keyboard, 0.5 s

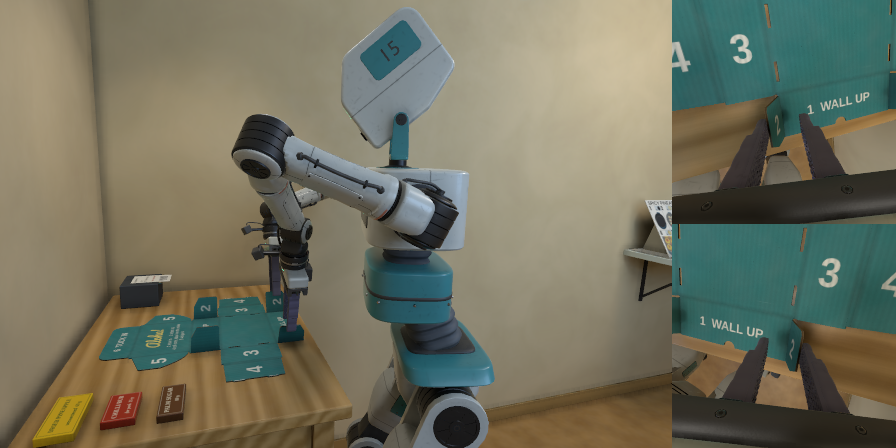R -179 402 1179, 8 96 -26, -30 27 92, 40. L -109 402 957, -8 96 26, -29 -27 92, 40. Base. Camera 468, 0 16 99, 100 -2 0

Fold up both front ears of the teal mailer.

R> d14 f9 s43 k1 l1 x1 L> a14 f10 w44 i1 j1 x1
